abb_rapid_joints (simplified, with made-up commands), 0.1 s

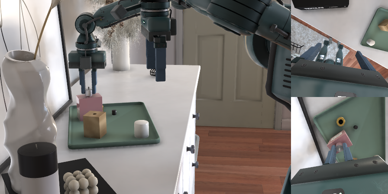R joints -59 141 20 56 -41 69 94, 551 -474 1060, 1 -2 -100, -98 19 -1, 23. L joints 117 7 -91 82 -64 96 -103, 414 -37 1218, 0 0 -100, 0 -100 0, 110. Torso joints 472. Base. Camera 598 1008 1467, -14 -95 -28, -99 16 -2
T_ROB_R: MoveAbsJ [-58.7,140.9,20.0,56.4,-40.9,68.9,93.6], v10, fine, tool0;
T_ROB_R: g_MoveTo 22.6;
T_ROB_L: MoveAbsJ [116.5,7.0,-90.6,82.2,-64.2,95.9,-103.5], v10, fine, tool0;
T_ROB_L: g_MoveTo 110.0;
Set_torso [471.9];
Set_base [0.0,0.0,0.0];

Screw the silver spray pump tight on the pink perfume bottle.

T_ROB_R: MoveAbsJ [-58.8,141.7,18.6,56.2,-39.3,68.5,110.5], v60, fine, tool0;
T_ROB_R: g_MoveTo 0.0;
T_ROB_L: MoveAbsJ [116.5,6.9,-90.6,82.0,-64.2,96.0,-103.6], v20, fine, tool0;
Set_base [0.1,0.0,0.0];
